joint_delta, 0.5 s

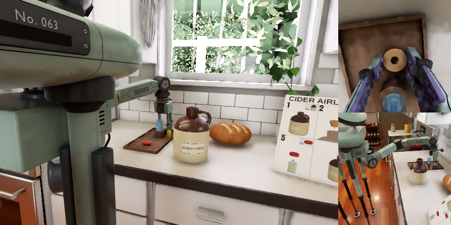R joints -38 103 80 73 87 91 -27, 879 1 45, 22 -4 -97, -15 -99 0, 36. Torso joints 604. Base. Camera -143 -344 338, 93 30 -19, 31 -95 3

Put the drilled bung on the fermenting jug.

R530555471464464550497483 B500500500
